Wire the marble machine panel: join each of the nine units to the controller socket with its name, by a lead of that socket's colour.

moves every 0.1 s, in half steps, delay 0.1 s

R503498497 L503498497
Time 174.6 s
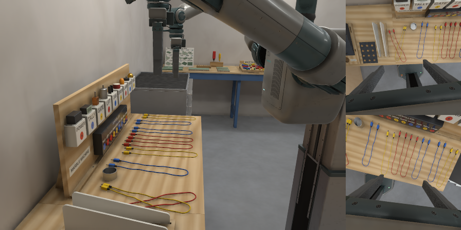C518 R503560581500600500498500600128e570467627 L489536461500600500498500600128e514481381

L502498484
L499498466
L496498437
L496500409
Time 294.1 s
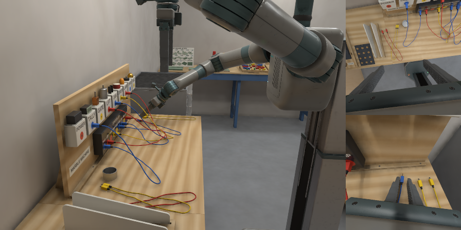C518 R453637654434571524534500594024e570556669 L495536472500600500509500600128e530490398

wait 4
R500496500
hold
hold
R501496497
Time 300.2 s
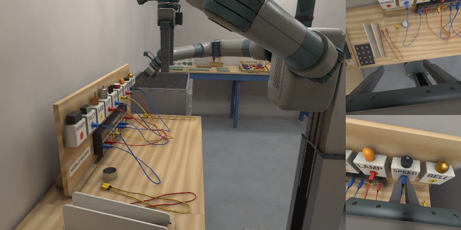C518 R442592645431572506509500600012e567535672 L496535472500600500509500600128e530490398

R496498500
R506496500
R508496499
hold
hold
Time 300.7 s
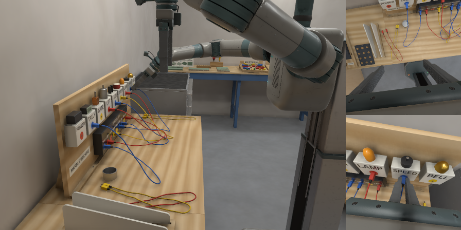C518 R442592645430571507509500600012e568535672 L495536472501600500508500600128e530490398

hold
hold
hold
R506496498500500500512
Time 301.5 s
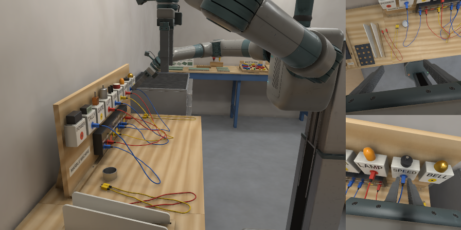C518 R443592645430571507509500600024e569535673 L495535472500600500509500600128e530490398

R525476498
R544464517
R559462545
R564480573
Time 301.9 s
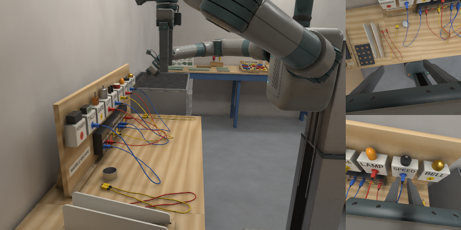C518 R446589646430571507509500600024e571534674 L495536472500600500509500600128e530490398

R561514587
R553556582
R541590565e542522513
R535614549e526526507
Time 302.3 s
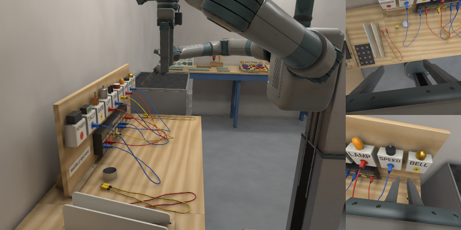C518 R455592659430571507509500600024e583533679 L495535472500600500509500600128e530490398

R530622537e513532501
R531626533e508534499
R530626531
R525626531
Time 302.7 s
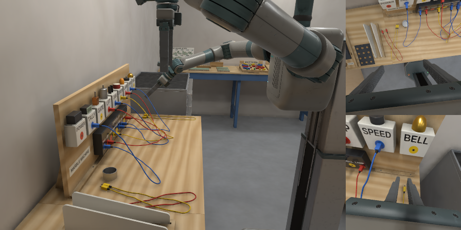C518 R460612666430571507509500600024e587538680 L495536472500600500509500600128e530490398

R514624524
R502610516
R493586509
R491556504501502502500
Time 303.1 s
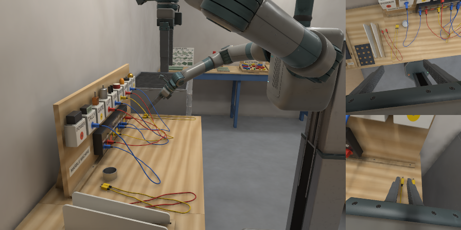C518 R462631670430571506509500600024e586545679 L495535473500600500509500600128e530490398

hold
hold
R501500497500500500500
hold
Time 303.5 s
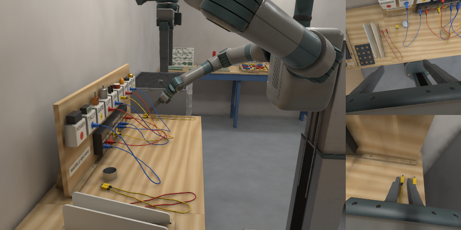C518 R460637671430571507510500600024e583549677 L495536473500600500509500600128e530490398

hold
hold
R493508499
R486518497500498500500
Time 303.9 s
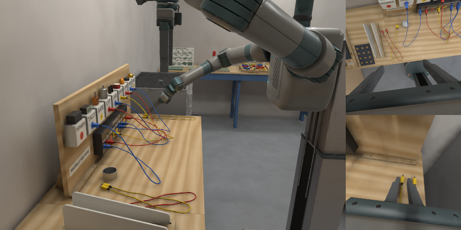C518 R460637671430571507510500600024e583549677 L495536472500600500509500600128e530490398

R481528497
R481532497
R487532499
R491528499
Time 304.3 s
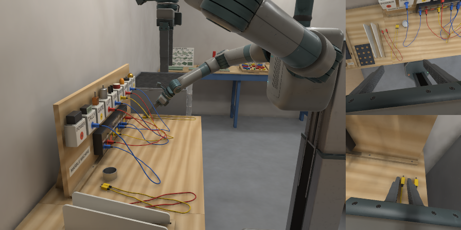C518 R457641671430571506509500600024e580552675 L495536472500600500509500600128e530490398

R496518500
hold
hold
hold
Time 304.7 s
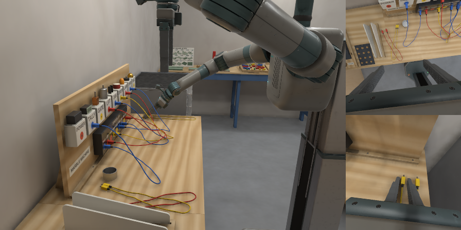C518 R456644671430571506509500600024e578554674 L495535472500600500509500600128e530490398

hold
R501500497500500500476
hold
hold
hold
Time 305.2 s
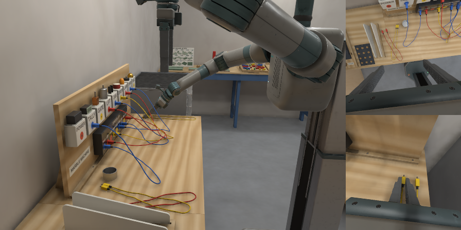C518 R456644671430571506509500600012e578554674 L495535472500600500509500600128e530490398

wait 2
R512478497
R525454497e522470517
R535414497e540446529
R545386493
R545366493
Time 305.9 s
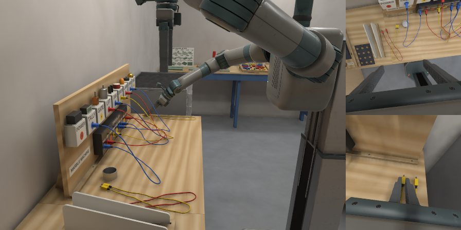C518 R459639671430571506509500600012e581550676 L495536473500600500509500600128e530490398

R545358493
R540354492
R539354491
R536356483
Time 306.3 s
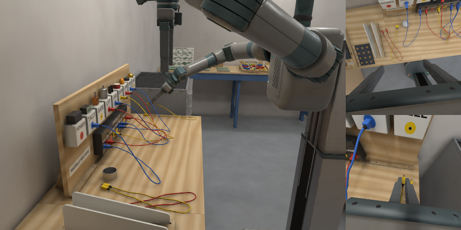C518 R465618670430571506509500600012e591540682 L495535472500600500509500600128e530490398

R534362467
R525386434
R516412401
R503448374e460494492
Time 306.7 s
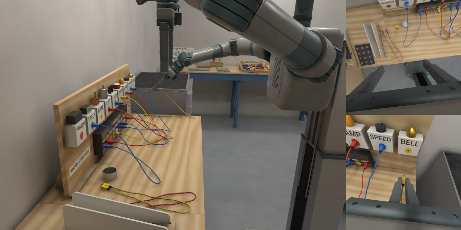C518 R471597666430571506509500600012e599533684 L495535473500600500509500600128e530490398

R495472360e438500486
R490490353
R490494351
R490496351
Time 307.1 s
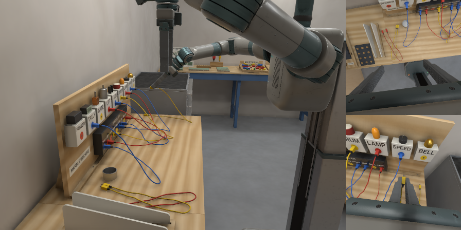C518 R471590646430571506509500600012e592532682 L495536472500600500509500600128e530490398

R490498351
R486506353
R481518357e387526444
R472548378
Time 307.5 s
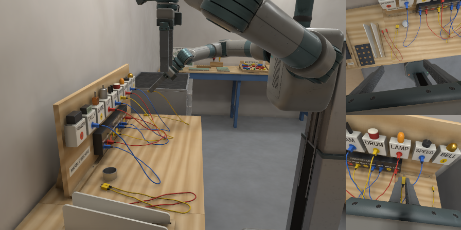C518 R468590622430571506509500600012e577536677 L495535472500600500509500600128e530490398

R464580407
R458610444
R456626472e454568456
R456630492e467566461
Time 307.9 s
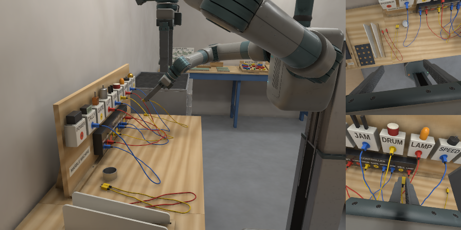C518 R463601605430571506509500600012e562543668 L495536472500600500509500600128e530490398

R458624502e472560464
R463606504
R472580505
R484548504
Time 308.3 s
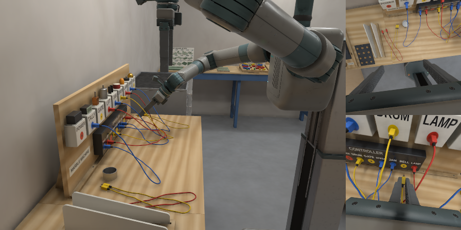C518 R456621604430571506509500600012e558553662 L495536472500600500509500600128e530490398

hold
hold
hold
hold
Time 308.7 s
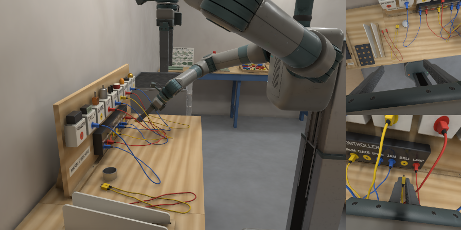C518 R453627605430571506509500600012e557556661 L495536472500600500509500600128e530490398

R500498500
R488498498
R469498497
R451496496
R437496499
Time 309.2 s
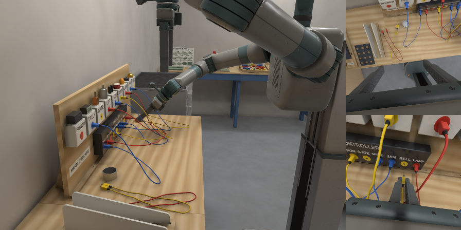C518 R452628605430571506509500600012e556556660 L495536472500600500509500600128e530490398

R435496500e461496468
R442498502e464496469
R451498502e467496472
R460498503e472498474
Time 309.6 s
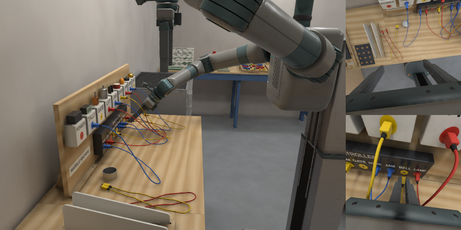C518 R442627605430571506508500600012e550556655 L495536472500600500509500600128e530490398

R465496503
hold
R477500503
hold
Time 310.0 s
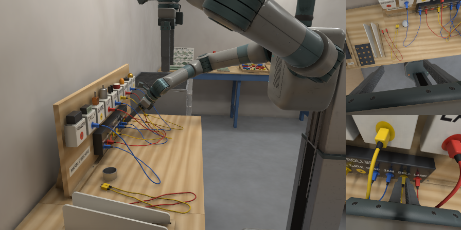C518 R438627605431572506509500600012e548555653 L496535472500600500509500600128e530490398

hold
R494498502
R504496500
R506496500
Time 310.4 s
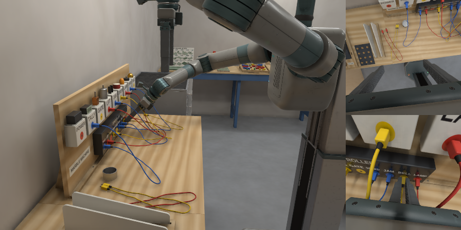C518 R438627605431572506509500600012e547555653 L495535472500600500509500600128e530490398

hold
R506496498
hold
hold
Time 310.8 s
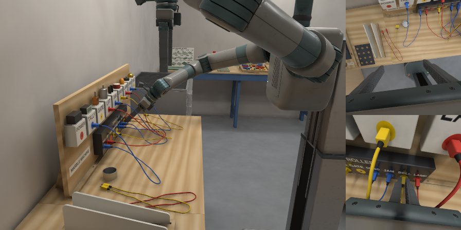C518 R438627605430571506509500600012e548555654 L495536472500600500509500600128e530490398

hold
R506496498501500502512
hold
hold
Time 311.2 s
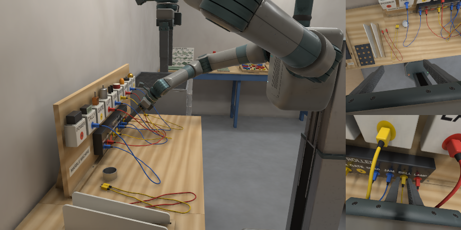C518 R438627605430571506509500600024e548556654 L495536472500600500509500600128e530490398

R503498501500500500500
R511490500
R525472498
R548446496500502500500
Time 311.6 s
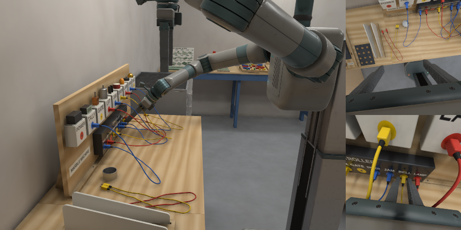C518 R439627605430571506509500600024e549556654 L495536472500600500509500600128e530490398

R566420493e525462535
R581400491500506500500e529454540
R585388492500506500500e528448538
R588384495500508500500e530448537
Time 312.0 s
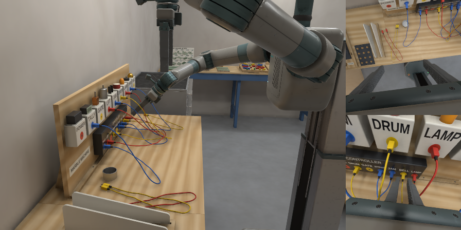C518 R449615604429570508510500599024e553551659 L495536472500600500509500600128e530490398

R588382503500510500500e532446537
R581392525500510500500e539444538
R574406561499512498500e557450546
R560434595499512498500e578460555
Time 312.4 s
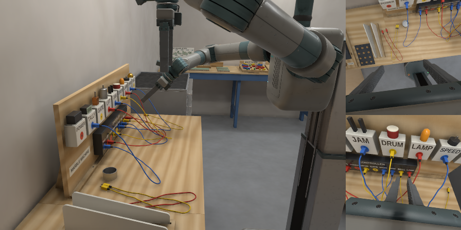C518 R462597605430570511515500599024e559542666 L495536472500600500509500600128e530490398

R543460623499510498500e592470556
R528480638500510500500e594480551
R520492645500510500500e594482546
R516496647500510500500e589484539
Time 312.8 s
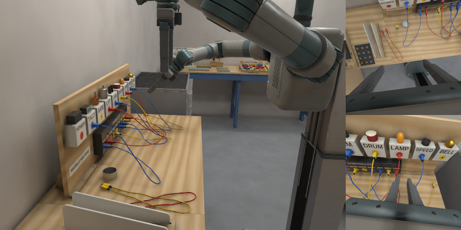C518 R469590624431571515521500598024e572536675 L495535472500600500509500600128e530490398

R516498647500510500500e585482535
R516496647502508499500
R518498646502508499500
R515498645501510502500
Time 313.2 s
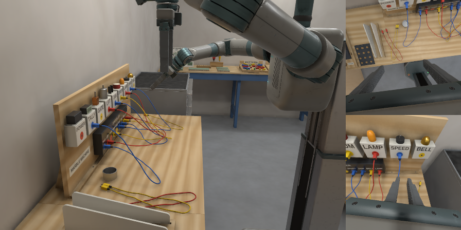C518 R471590648432571518526500597024e587534681 L495536472500600500509500600128e530490398

R513504646501510502500
R507522635501510502500
R499552621500510500500
R489584591500512500500
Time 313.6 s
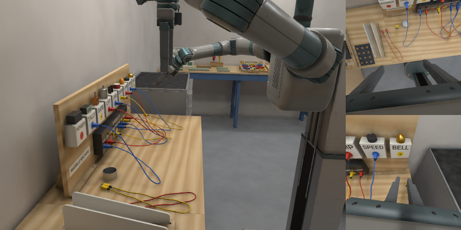C518 R472592671433571521531500595024e597533684 L495535472500600500509500600128e530490398

R478610558502512499500e463530489
R470626527503510501500e443542482
R468634511503510501500e432552476
R467636503500508500500e430560472
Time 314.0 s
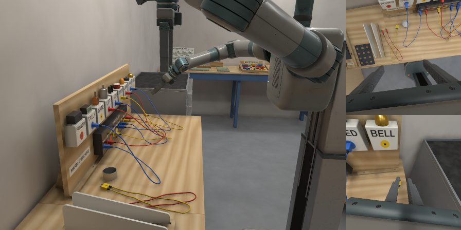C518 R469610681434571526536500593024e594536683 L495535473500600500509500600128e530490398

R466632501500508500500e431564468
R470616499e437562467
R473592498e447552470
R482562499
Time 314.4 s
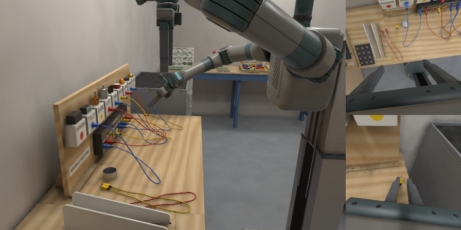C518 R463630681435571528540500592024e584546678 L495535473500600500509500600128e530490398

hold
hold
R501500497
hold
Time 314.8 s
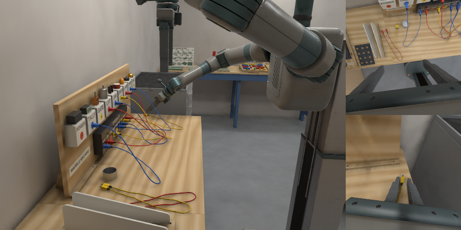C518 R461636681435571528540500592024e580550676 L495536473500600500509500600128e530490398

hold
R494508500
R486520502
R482530503500498500500
R484532502
